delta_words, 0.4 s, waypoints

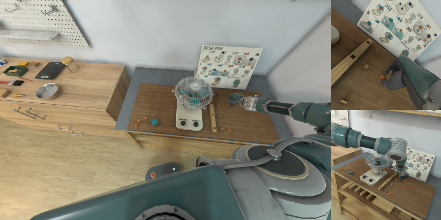R 456 669 426, 2 100 6, 11 -6 99, 2, tips 14 34 125, 16 57 125, 7 44 67, -10 40 59, -21 40 54. Base. Head -14 60. Camera 724, 0 87 49, 100 0 0

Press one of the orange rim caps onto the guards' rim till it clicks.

R left 53 up 74 near 2 tipaway 0 close 2t501515495i502488495m500500496r499502498l500502497 B500500500
